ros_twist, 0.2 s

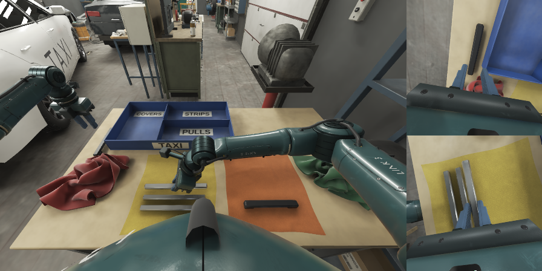R 350 96 47, -1 47 -88, 100 1 0, 17. L 567 468 131, 8 0 -100, 0 -100 0, 32. Base. Head 0 45. Camera 111 0 527, 71 0 -71, 0 -100 0

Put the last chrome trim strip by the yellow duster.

right_twist: {linear: {x: -0.002, y: 0.004, z: -0.059}, angular: {x: 0.00, y: 0.00, z: 0.00}}
right_gripper: {position: 0.001}
left_twist: {linear: {x: 0.019, y: 0.010, z: -0.131}, angular: {x: 0.00, y: 0.00, z: 0.03}}
left_gripper: {position: 0.032}
cmd_vel: {linear: {x: 0.000, y: 0.000}, angular: {z: 0.00}}
head: {pan: 0.00, tilt: 0.00}
